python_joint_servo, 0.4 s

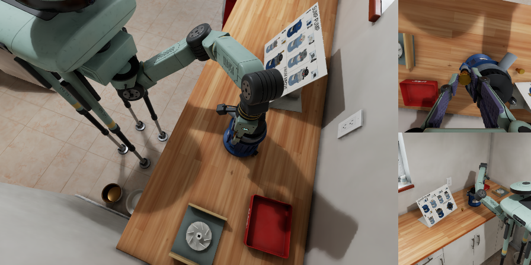R joints -41 120 71 77 63 112 118, 727 -38 221, 0 0 -100, -27 96 0, 25. Torso joints 618. Base. Camera 723 -331 798, -18 37 -91, 88 47 2
arm.servo_j([-0.722, 2.090, 1.242, 1.348, 1.099, 1.960, 2.061])
arm.gripper.move(0.025)
torso.move(0.618)
base.move(0.000, 0.000, 0.000)

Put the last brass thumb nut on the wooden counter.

arm.servo_j([-0.738, 2.141, 1.299, 1.342, 1.045, 1.917, 1.137])
arm.gripper.move(0.021)
